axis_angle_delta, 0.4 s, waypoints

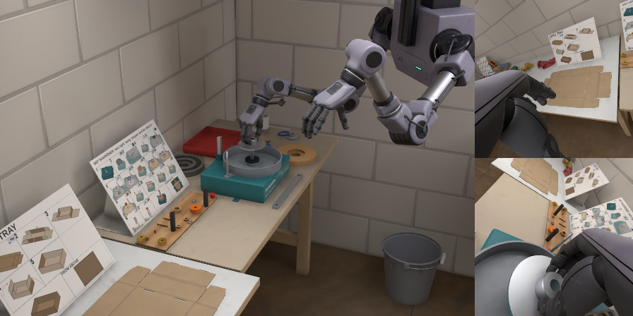R 567 -290 191, 1 -2 -100, 86 52 0, 32, tips 15 22 124, 22 69 125, 5 70 126, -12 42 56, -28 40 51. L 593 425 527, 0 0 -100, -100 0 0, 96, tips 15 12 123, 26 -105 124, 5 -106 125, -16 -106 122, -40 -102 103. Base. Camera 1286 1890 1202, -26 -86 -43, -96 29 -1

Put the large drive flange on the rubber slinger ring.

right position: 0.0 0.0 -1.3; gripper: 1.7; thumb: 0.1 1.7 -0.4; index: -0.1 -0.8 -0.2; middle: 0.0 -0.9 -0.3; ring: 0.0 0.0 0.0; little: 0.0 0.0 0.0
left position: 0.0 0.0 0.0
base: 0.0 0.0 0.0
